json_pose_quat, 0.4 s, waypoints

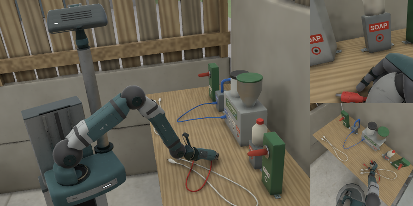R 84 669 837, -48 59 -65, 77 64 0, 14, tips 16 27 124, 16 67 126, 6 43 74. Base. Camera 1192 -109 1780, -83 37 -42, 45 88 -11
{"arm": {"position": [0.084, 0.669, 0.837], "rotation": [0.380, -0.387, -0.820, -0.180], "gripper": 0.014, "thumb": [0.016, 0.027, 0.124], "index": [0.016, 0.067, 0.126], "middle": [0.006, 0.043, 0.074]}, "base": [0.000, 0.000, 0.000]}

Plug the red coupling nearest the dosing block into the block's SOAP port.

{"arm": {"position": [0.084, 0.668, 0.833], "rotation": [0.381, -0.389, -0.819, -0.180], "gripper": 0.010, "thumb": [0.016, 0.030, 0.125], "index": [0.016, 0.062, 0.126], "middle": [0.006, 0.044, 0.073]}}
